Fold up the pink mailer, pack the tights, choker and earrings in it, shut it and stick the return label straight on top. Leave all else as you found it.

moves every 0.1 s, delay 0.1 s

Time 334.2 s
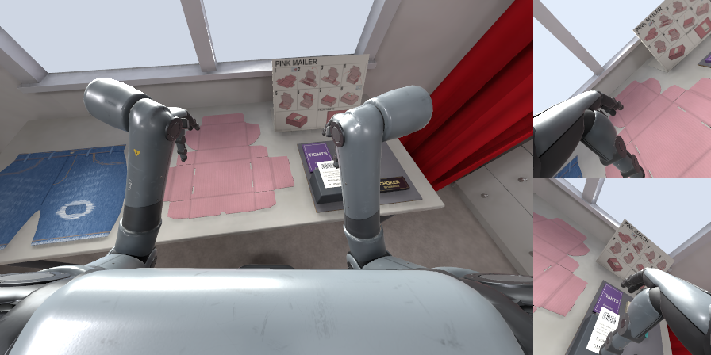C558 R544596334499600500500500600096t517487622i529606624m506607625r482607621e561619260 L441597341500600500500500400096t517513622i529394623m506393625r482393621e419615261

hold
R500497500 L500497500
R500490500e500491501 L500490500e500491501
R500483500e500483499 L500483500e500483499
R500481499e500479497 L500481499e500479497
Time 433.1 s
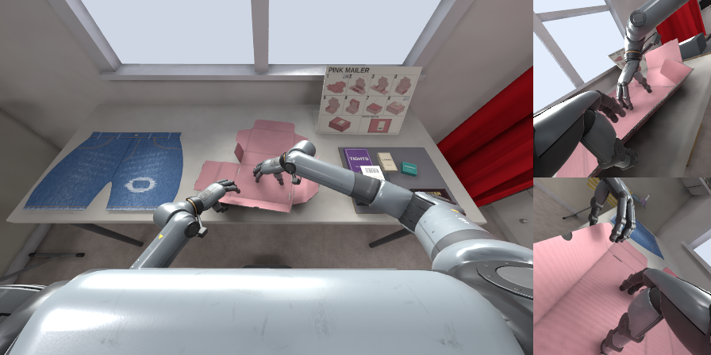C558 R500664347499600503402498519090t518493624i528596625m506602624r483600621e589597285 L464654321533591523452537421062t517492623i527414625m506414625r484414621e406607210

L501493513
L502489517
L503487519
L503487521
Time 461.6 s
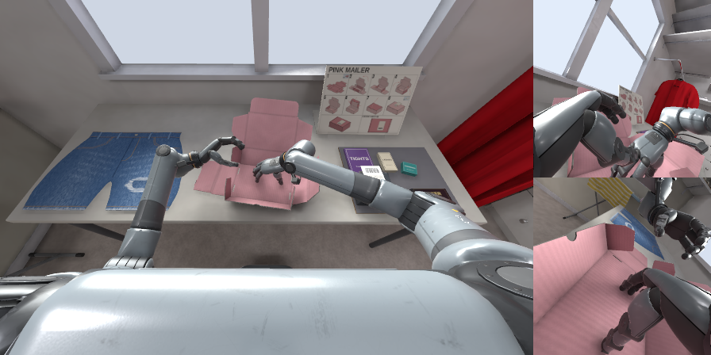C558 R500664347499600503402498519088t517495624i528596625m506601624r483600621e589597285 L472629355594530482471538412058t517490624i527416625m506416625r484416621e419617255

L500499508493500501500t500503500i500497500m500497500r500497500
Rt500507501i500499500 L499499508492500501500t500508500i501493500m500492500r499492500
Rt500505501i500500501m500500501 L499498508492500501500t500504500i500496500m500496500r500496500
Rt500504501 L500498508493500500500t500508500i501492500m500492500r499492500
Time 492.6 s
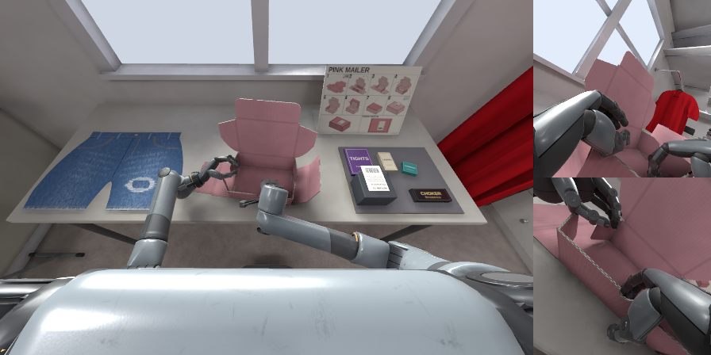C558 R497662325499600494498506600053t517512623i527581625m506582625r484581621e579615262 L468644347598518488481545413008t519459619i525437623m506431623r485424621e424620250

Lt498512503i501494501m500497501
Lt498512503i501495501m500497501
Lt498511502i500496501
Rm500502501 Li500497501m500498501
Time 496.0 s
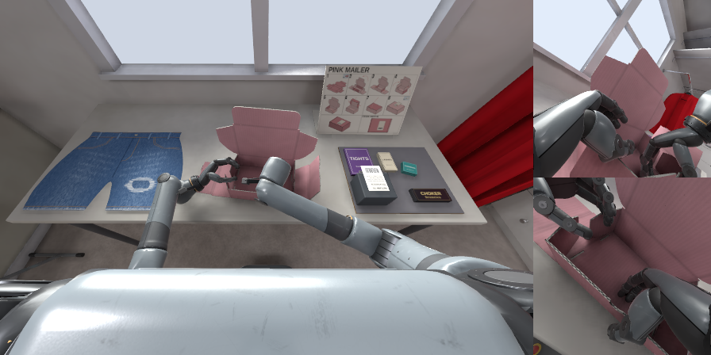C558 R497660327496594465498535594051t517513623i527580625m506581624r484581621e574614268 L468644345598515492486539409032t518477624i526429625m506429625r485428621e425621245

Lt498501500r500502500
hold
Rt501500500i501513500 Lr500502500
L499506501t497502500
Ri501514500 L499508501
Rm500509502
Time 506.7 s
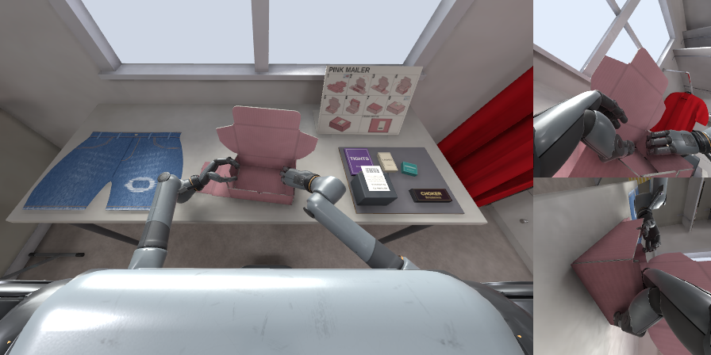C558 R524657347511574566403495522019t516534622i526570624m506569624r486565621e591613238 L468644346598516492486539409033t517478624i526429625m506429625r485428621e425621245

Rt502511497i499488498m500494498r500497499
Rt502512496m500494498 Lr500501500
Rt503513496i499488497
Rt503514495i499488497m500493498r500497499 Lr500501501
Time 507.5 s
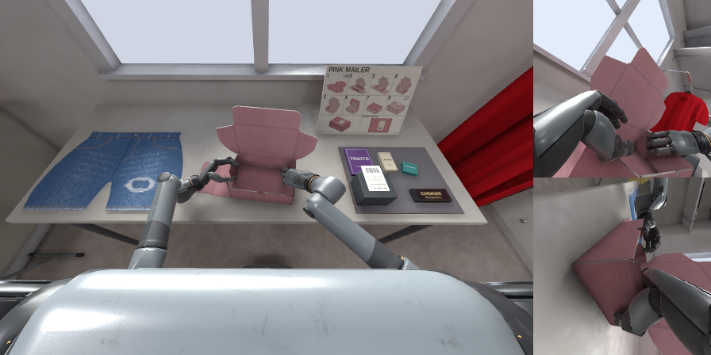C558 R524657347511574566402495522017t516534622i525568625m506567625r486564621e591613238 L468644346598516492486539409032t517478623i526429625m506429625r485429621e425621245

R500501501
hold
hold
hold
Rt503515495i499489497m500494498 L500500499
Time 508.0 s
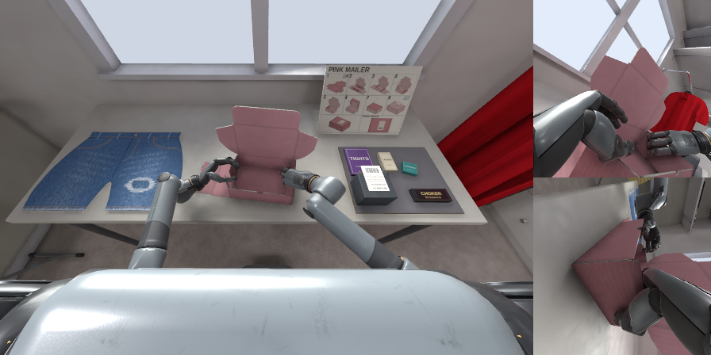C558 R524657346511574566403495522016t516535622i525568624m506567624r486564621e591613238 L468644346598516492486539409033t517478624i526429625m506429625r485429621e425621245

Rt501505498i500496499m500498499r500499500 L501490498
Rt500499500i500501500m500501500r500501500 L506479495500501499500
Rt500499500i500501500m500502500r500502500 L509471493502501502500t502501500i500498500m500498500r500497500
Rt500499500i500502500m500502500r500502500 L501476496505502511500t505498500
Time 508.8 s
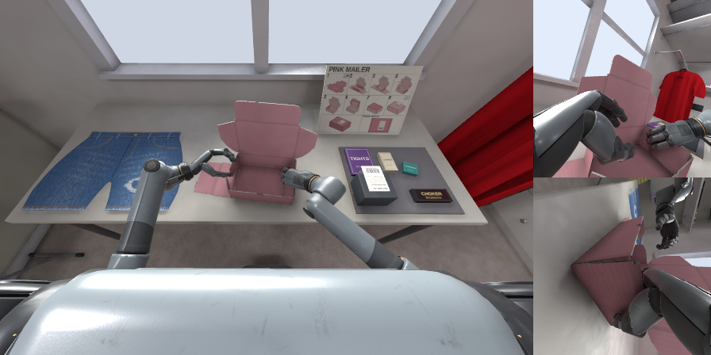C558 R524657346511574566403495522023t516531622i526572625m506570625r486567621e591613237 L464633344589546491469542415040t517482623i526425625m506425625r485425621e416618239

R501504502500502500500t502500501i500498500m500499500r500498500 L480497507509504525500
R501504502t502509498i499492499m500496499 L480498507509504525500t500504500i500496500m500496500r500496500
Rt503519494i499487497m500493498 L480498508509504524500t500502500i500498500m500498500r500498500
Rt503522492i499487497m500493498 L480499507509504524500t500505500i500496500m500496500r500496500
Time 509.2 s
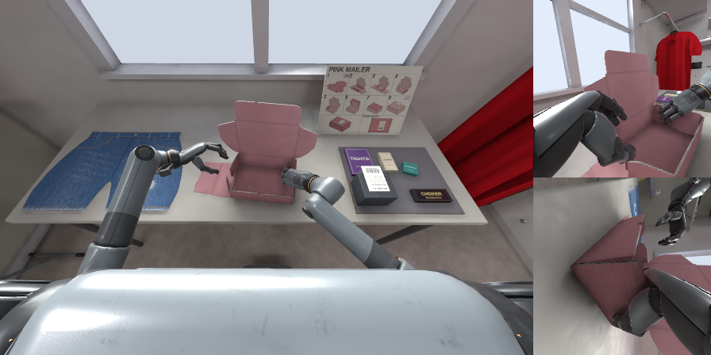C558 R524658347512574566403495524021t516532623i526570625m506568624r486565621e590614237 L454633348565576495450538422047t516485623i526421625m506421625r485421621e406613243

Rt503522492i499487497m500493498r500496499 L481499506509503525500t500502500i500498500m500499500r500498500
Rm500493498 L481499507509503524500t500505500i500495500m500495500r500495500
Rm500492498r500495499 L481500507509504524500t501502500i500498500m500498500r500498500
R500501501i499487497 L483500505507503521500t501505500i500496500m500496500r500496500
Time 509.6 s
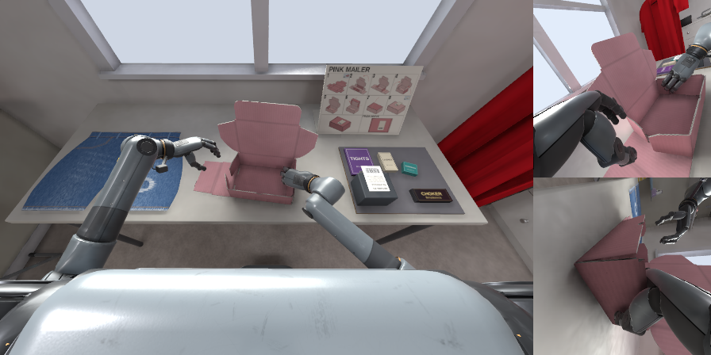C558 R524658347512574566403495524014t516536622i525567624m506567624r486565621e590614237 L444633351533594505434527430055t516489623i527417625m506417625r484417621e398607246

R500501501i499488496m500492497r500495498 L487500504506502516500t500503500m500497500
R500501500 L493500502504501509500
R500502499 Li500499500
R500503500
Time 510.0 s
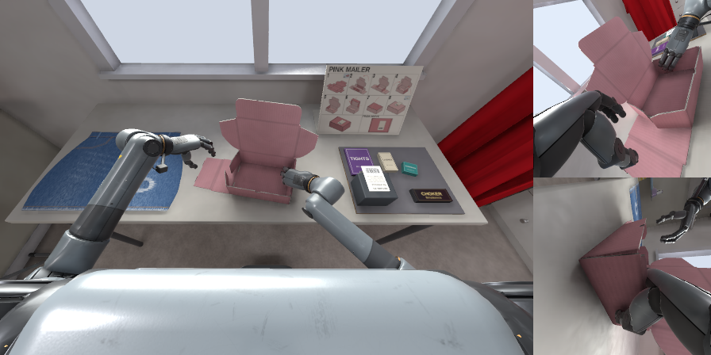C558 R524659347513574566403495524010t516538621i525565624m506565624r486564620e590614237 L439633353513598512427518434062t517492623i527415625m506414625r484414621e394604247

R500504500
hold
hold
R500503500499500500500
hold
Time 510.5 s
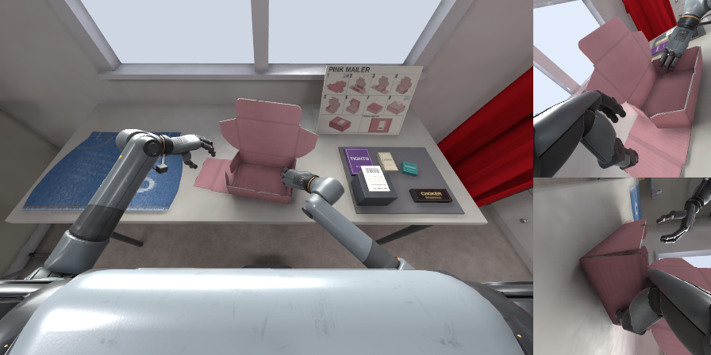C558 R524659347513574566403495524010t515539621i525565624m506565624r486564620e589614237 L439633353514598512428518433062t517492623i527414625m506414625r484414621e394604247

L501500500
L501499499
hold
hold
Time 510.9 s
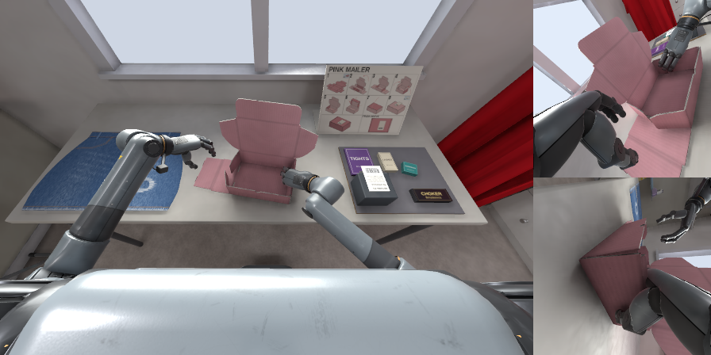C558 R524659347513574566403496524010t515539621i525565624m506565624r486564620e589614237 L439633352514598512428518433062t517492623i527414625m506414625r484414621e394604247

hold
R500506500t503515495i499490497m500493498
R500510500t503513496i499491498r500496499
R500514499m500494498
R500518499t504513496i500493498
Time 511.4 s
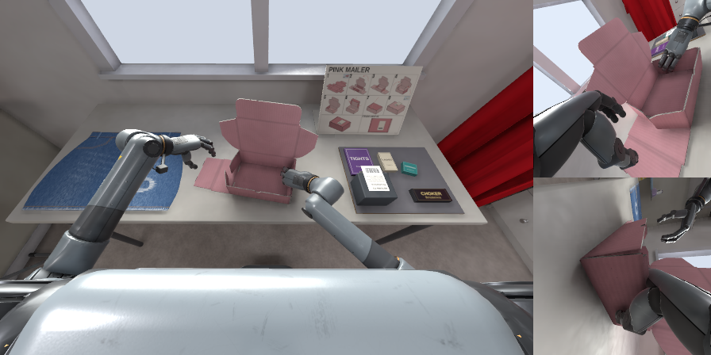C558 R524659348512574566403495524009t515538621i525563624m506564624r486563620e589614238 L439633353514598512428518433062t517492623i527414625m506414625r484414621e394604247

R501520499t504514495i500493498m500496499r500499500
R502521499i500495498 L500502502
R502521500
R502521500
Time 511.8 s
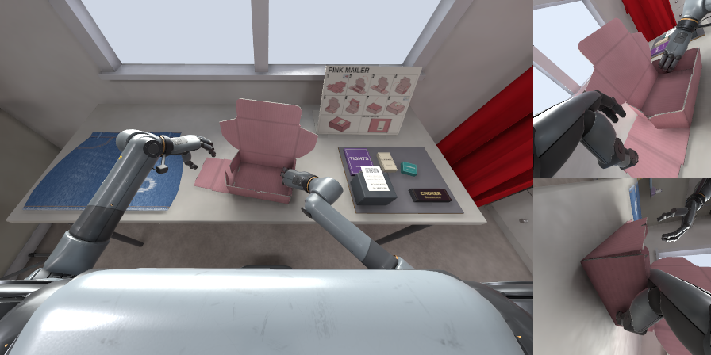C558 R524660348512575565403495525006t513537621i525559623m506561623r486562620e589614239 L439633353514598512428518434062t517492623i527414625m506414625r484414621e394604248

hold
Rt506515496i500497500m500498500
hold
hold
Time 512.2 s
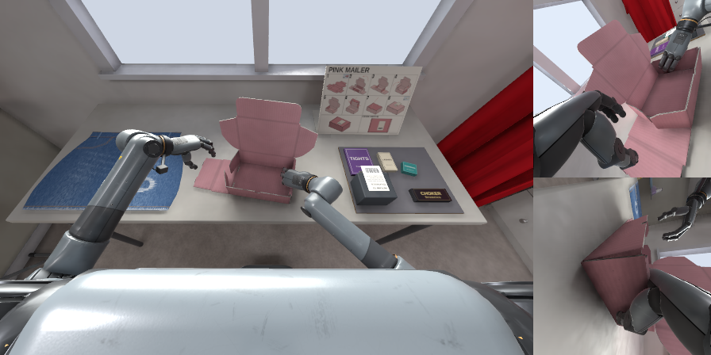C558 R524661348513576564403495525005t512537622i525558623m506560623r486562620e589614239 L439633353514598512428518433062t517492623i527414625m506414625r484414621e394604247

Rt506515495
Ri500498499
R503520500
hold
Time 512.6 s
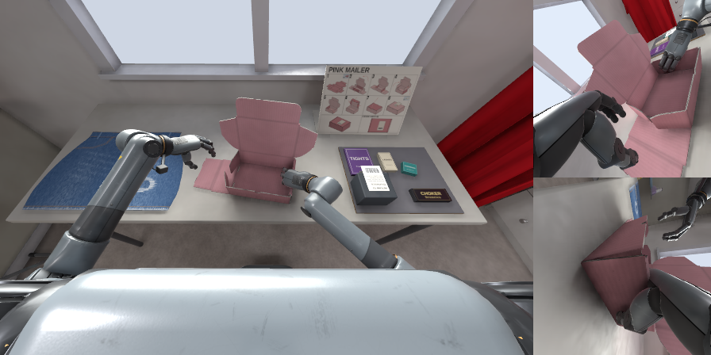C558 R524661348513576564403495525005t512537622i525558623m506560623r486562620e589614239 L439633353514598512428518433062t517492623i527414625m506414625r484414621e394604247

hold
hold
R503508500503499499500t507519492i500495498m500497498r500499500
R503498500504499499500t507521492
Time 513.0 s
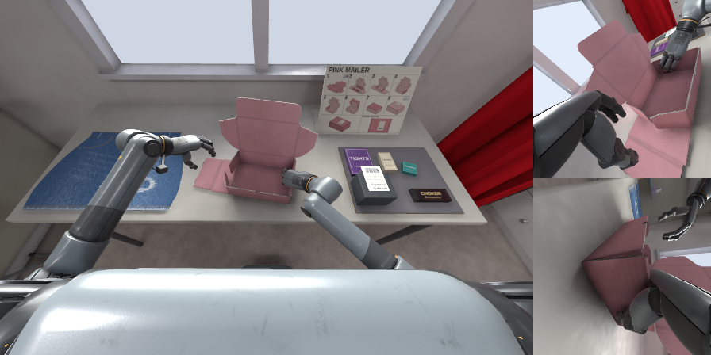C558 R524661348513576563403496525005t513538622i525558623m506560624r486562620e589614239 L439633353514598512428518433062t517492623i527414625m506414625r484414621e394604247

R502494501505500499500t507521492i499492497m500494498r500498500
R502492501505501499500t505521492
R501492500504501500500t505518493i499492497m500494498
R501494500503501500500t505520491i499491497r500497499 L501500500500501500500
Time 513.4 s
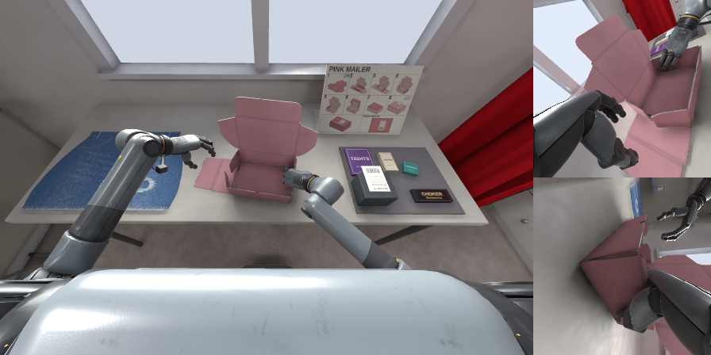C558 R525658347515574566404496526004t514539622i525559623m506561624r486563621e588614236 L439633352514598512428518433062t517492623i527414625m506414625r484414621e394604246

R501497500502500500500r500496499
Rt505521491m500493497
L499500499
R499500500
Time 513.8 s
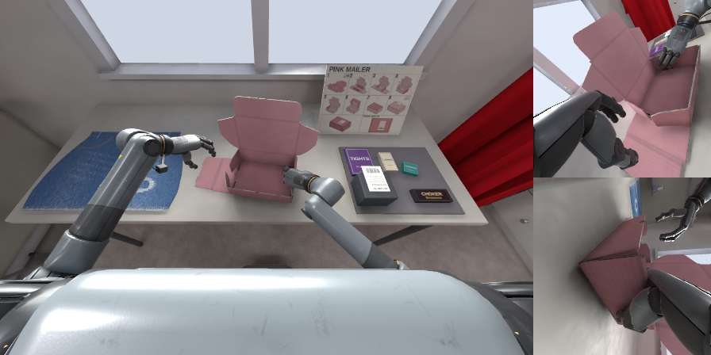C558 R525657347515573567404496526004t513539622i525558623m506561624r486562621e588614235 L439633352514598511427518434062t517492623i527414625m506414625r484414621e394604247

R499501500
R500503500
R500503500
R500502500
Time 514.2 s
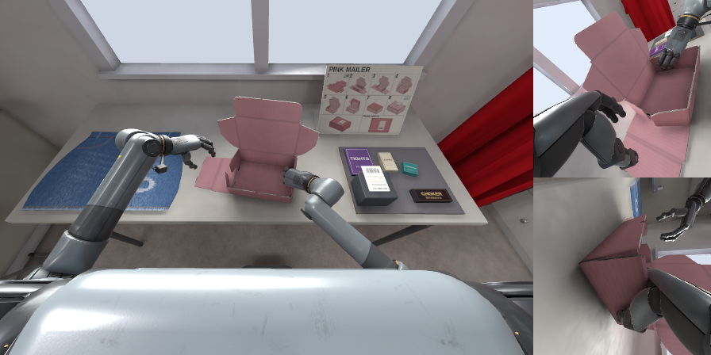C558 R525658347515573567404496526004t513539622i525558623m506560624r486562621e588615235 L439633352514598511427518434062t517492623i527414625m506414625r484414621e394603246

R500501500
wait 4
R500500499
hold
R500499499
hold
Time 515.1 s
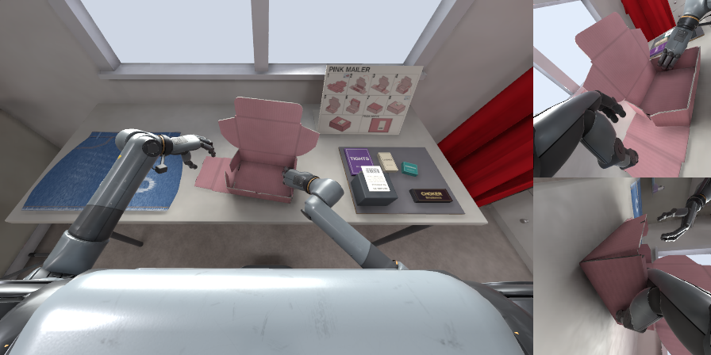C558 R525658347515573567404496526004t513539622i525558623m506560624r486562621e588615235 L439633352514598511427518434062t517492623i527414625m506414625r484414621e394604246

hold
R500501500t504519492i499492497m500494498
R500504500t504516494i500494498m500495498r500497499
R500507500t503514496i500495499m500496499
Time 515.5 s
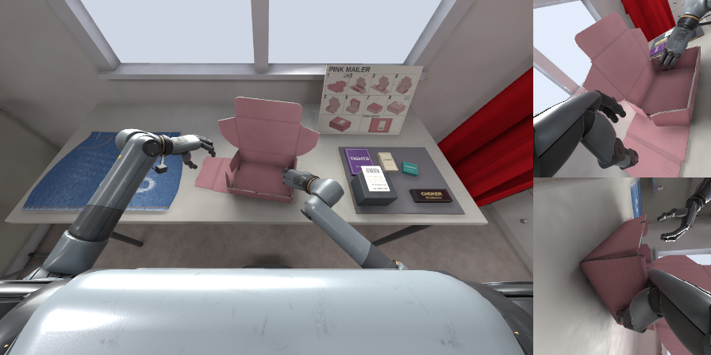C558 R525658347515573567404496526004t513539622i525558623m506560624r486562621e588615235 L439633352514598511427518434062t517492623i527414625m506414625r484414621e394604246

R500510500t503512496i500496499r500498499
R501512499t503511496i500497499m500497499
R502514499i500498499
R502516498t502510497r500498500
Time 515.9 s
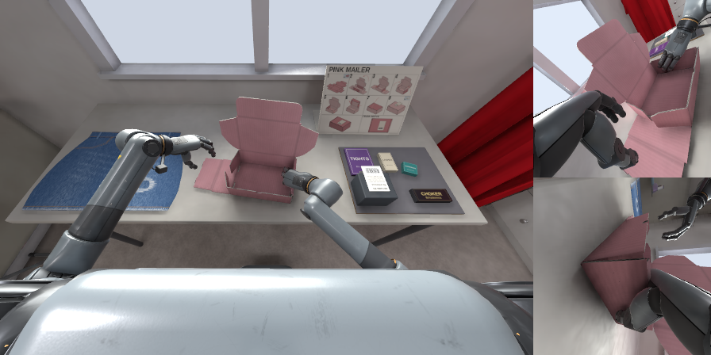C558 R525660348515574566404496526005t513538623i525558623m506561624r486562621e587615236 L439633352514598511427518434062t517492623i527414625m506414625r484414621e394604247

R503518498t505511497r500499500
R503519498t505510497
R503519498i500499500
R503520498m500498499
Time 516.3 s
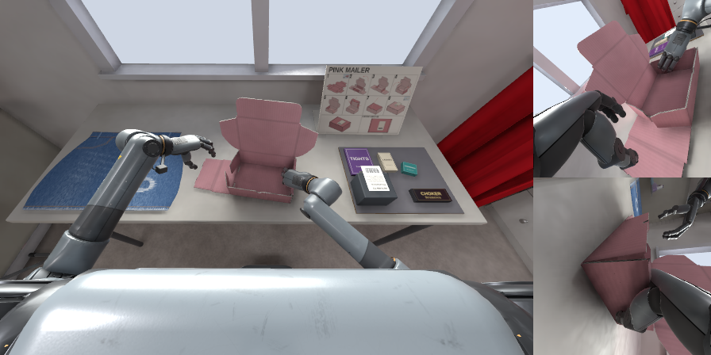C558 R525661348515574565404495527006t513537623i525558623m506560624r486562621e588615238 L439633353514598512427518434062t517492623i527414625m506414625r484414621e394604247

hold
hold
R504520498
hold
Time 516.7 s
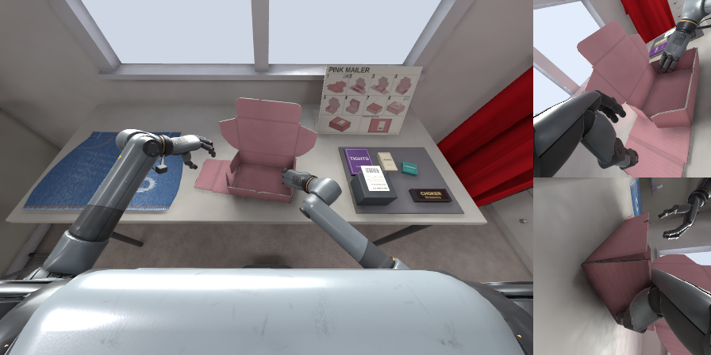C558 R524661348515575565404496527006t513537623i525558623m506560624r486562621e587615238 L439633353514598512427518434062t517492623i527414625m506414625r484414621e394604247

hold
hold
hold
R504515498
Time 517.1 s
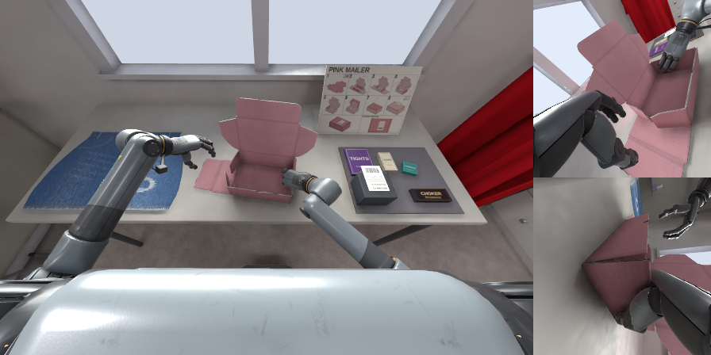C558 R524661348515575565404496527006t513537623i525558623m506560624r486562621e588615238 L439633353514598512427518434062t517492623i527414625m506414625r484414621e394604247

R504511498t506517494i500496498m500496498r500498499
R502508496504497499500t506523491i499492497m500494498r500497499
R500505494504495499500
R498505491504493499500t506523491i499491497m500493498
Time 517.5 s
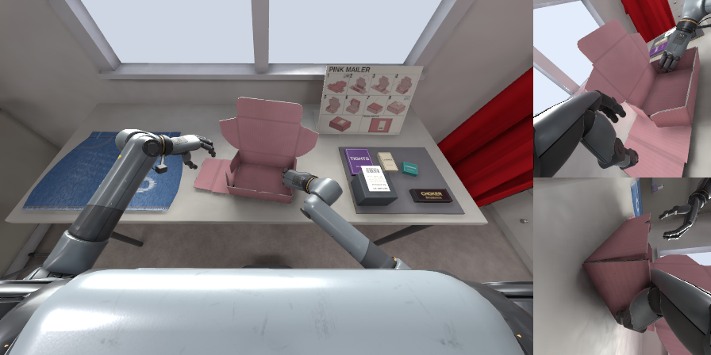C558 R525661347514575565403496526005t513538622i525558623m506560624r486562621e589614237 L439633352514598511427518434062t517492623i527414625m506414625r484414621e394604247

R497505490504492500500m500493497
R498506491503492500500
R499506493503493499500
R500506495
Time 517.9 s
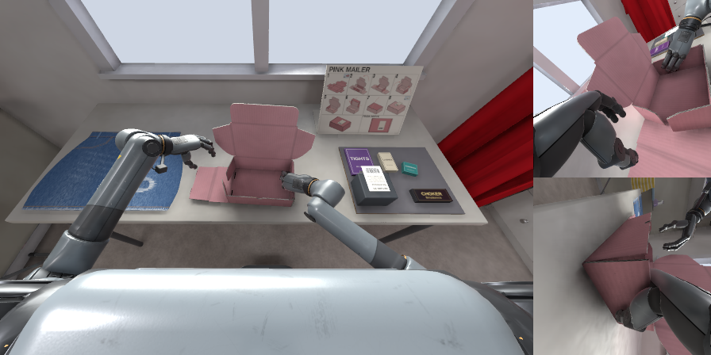C558 R523661344507574566401496515004t514539623i525558623m506560624r486562621e595611239 L439633352514598511427518434062t517492623i527414625m506414625r484414621e394604247

R501506497
hold
hold
R501502498
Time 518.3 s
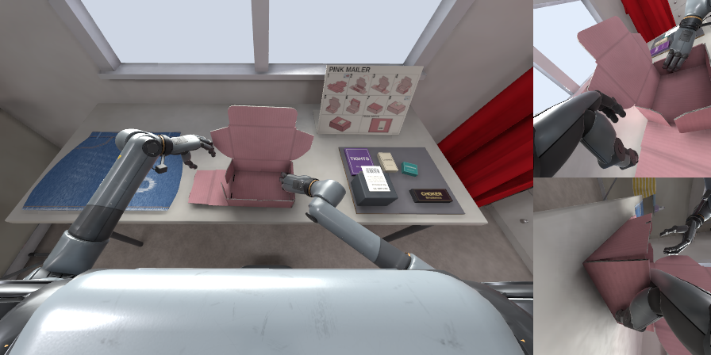C558 R522661343506574567401497512004t514539623i525558623m506560624r486562621e597609240 L439633352514598511427518434062t517492623i527414625m506414625r484414621e394603247

R502498498t504517494i499493498m500495498r500498499
R501497499503500501500t501506498i500498499m500498499r500499500
R501497501t500499500i500501500m500501500r500501500
R500496501t500499500r500502500
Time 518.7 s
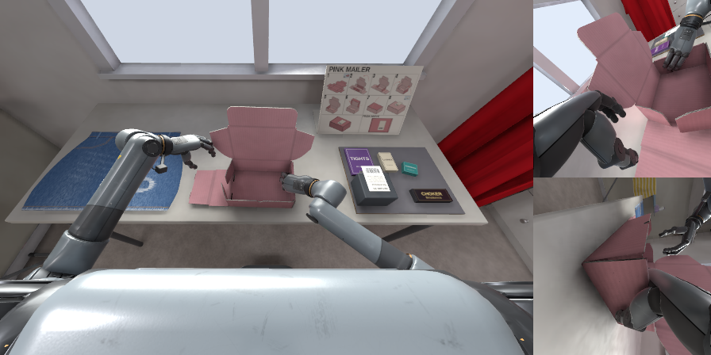C558 R523660342506574567401497512005t514538623i525559624m506560624r486562621e597609239 L439633352514598511427518434062t517492623i527414625m506414625r484414621e394604246

R500496501502500501500t500501500r500501500
R500496501t500501500i500501500m500501500r500501500
R500495500499500501500t500500499i500502500m500502500r500502500
R500489499494499501500t501491499i501508500m500507500r499507500
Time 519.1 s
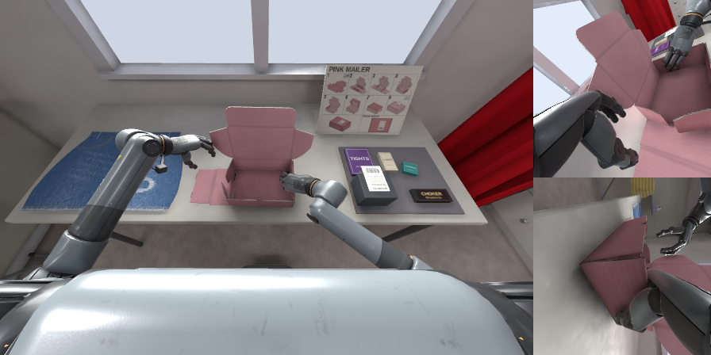C558 R523658343505573569401495513009t513536624i525560624m506562624r486564621e597609238 L439633352514598511427518434062t517492623i527414625m506414625r484414621e394603246

R500483497489498502500t502494500i500503501m500502500r500502500
R500478496485497502500t502491500i501508501m500506500r499506500
R500475495482497503500t502495501m500503500r500503500e521475530
R500471493477499503500t501492500i501508500m500507500r499507500e517475532
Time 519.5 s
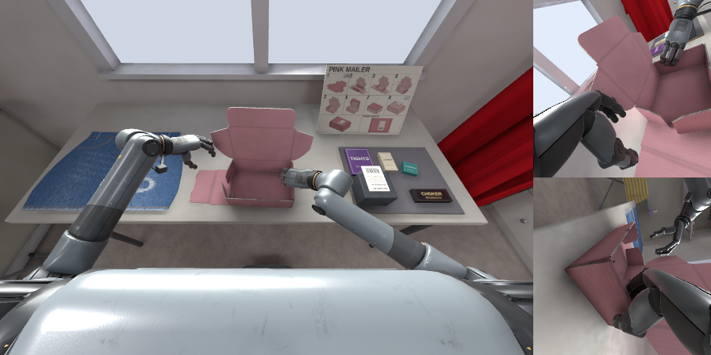C558 R523652341502582557401495511021t515529623i525566624m506567624r486568621e604603246 L439633352514598511427518434062t517492623i527414625m506414625r484414621e394604246

R500469492474500503500t501497500i500503500m500502500r500502500e511477532
R497474494478501503500t501493500i501505500m500505500r500505500
R494483498484502502500t501497500i500502500m500502500r500501500
R492491501490502501500t500493500i500505500m500506500r500504500
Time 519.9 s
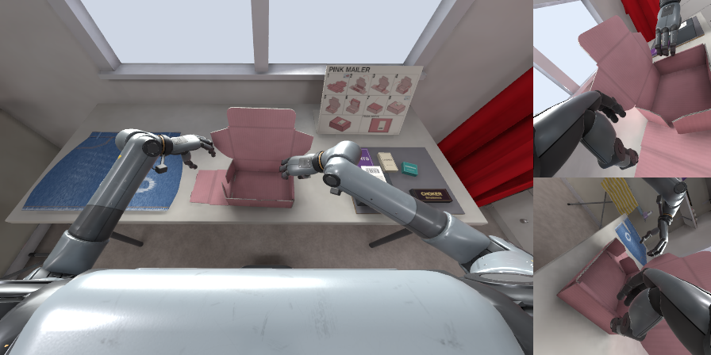C558 R522640337498596527401494512034t517522623i526573625m506572624r485574621e609594259 L439633352514598511427518434062t517492623i527414625m506414625r484414621e394604246

R491496502494501500500t500497500i500501500m500502500r500501500
R491499502497501500500t500494500i500505500m500506500r500505500
R491500503498501500500t500498500i500502500m500502500r500502500
R491500503497501500500t500494500i501506500m500506500r499506500
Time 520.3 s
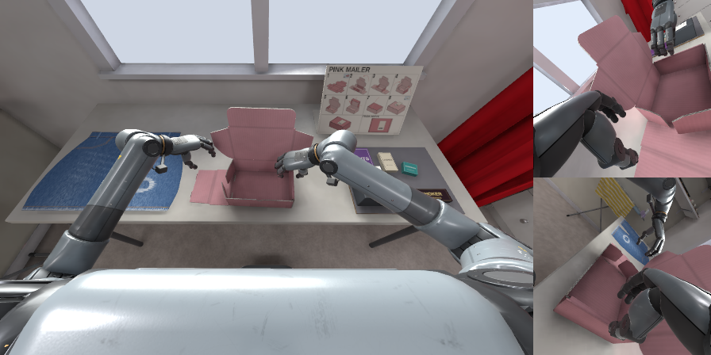C558 R518638337498599517401495515044t517516623i526577625m506577625r485577621e606594264 L439633352514598511427518434062t517492623i527414625m506414625r484414621e394604246

R490500503497501500500t500498500i500502500m500502500r500502500
R490500503498501500500t500493500i501506500m500506500r499506500
R490500503498501499500t500498500i500501500m500502500r500502500
R490500503498501500500t500493500i501506500m500506500r499506500
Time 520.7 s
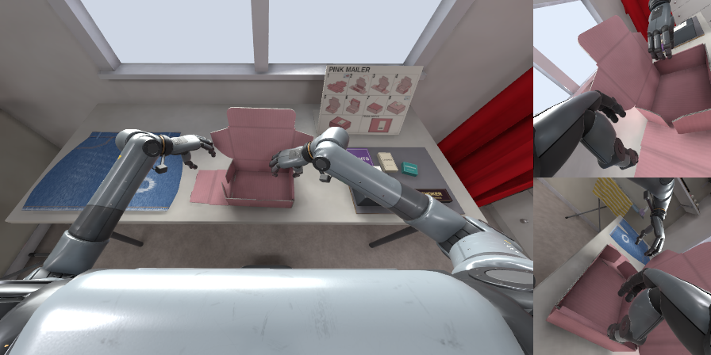C558 R514638339498599513401496516054t517512623i527582625m506582625r484582621e603595268 L439633352514598511427518434062t517492623i527414625m506414625r484414621e394604246

R491500503498501500500t500498500i500502500m500502500r500502500
R491500503498501500500t500493500i501507500m500506500r499506500
R491500503498501500500t500498500i500502500m500502500r500502500
R490500503498501500500t500494500i501506500m500506500r499506500
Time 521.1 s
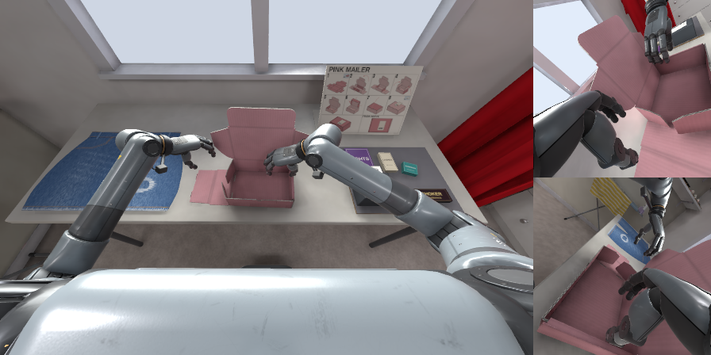C558 R510638340499600509402497518064t517506623i527587625m506587625r484587621e599597272 L439633352514598511427518434062t517492623i527414625m506414625r484414621e394604246

R490502503497501500500t500498500i500502500m500502500r500502500
R490504503497501499500t500493500i501507500m500507500r499507500
R490506503498501500500t500498500i500502500m500502500r500502500
R491512503498501500500t500493500i501506500m500507500r499507500
